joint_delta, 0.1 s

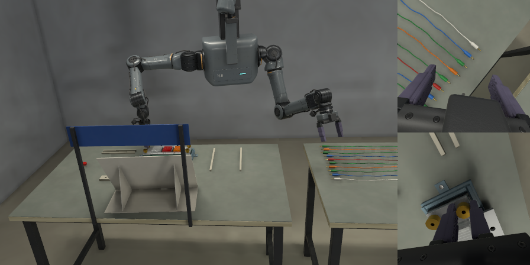R joints 87 107 -120 116 -59 -13 30, 209 -535 65, 0 0 -100, -91 42 0, 24. L joints 19 6 21 105 -6 -99 4, 553 435 187, 39 15 -91, 34 -94 0, 94. Torso joints 465. Base. Camera 2117 -220 958, -91 0 -40, 3 100 -7

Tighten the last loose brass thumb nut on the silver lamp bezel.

R536505473496487497765492 L499500500500500501500500 T501 B500500500
